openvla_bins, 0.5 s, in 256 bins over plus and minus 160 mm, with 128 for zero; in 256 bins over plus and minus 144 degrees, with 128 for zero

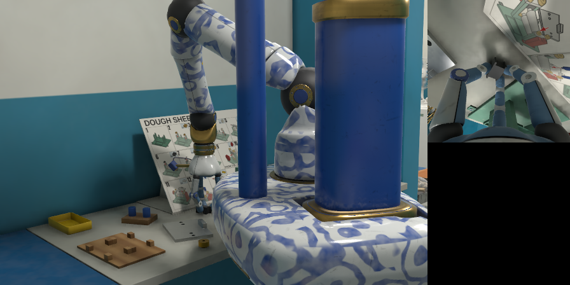R -24 179 1385, 2 99 15, 59 -13 80, 21, tips 0 -23 148, 12 10 150, -12 11 150. Base. Camera 407, -3 -99 -15

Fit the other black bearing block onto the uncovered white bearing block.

141 43 122 128 129 128 10 128 128 128 128 128 128 128 128 128 128 128 128
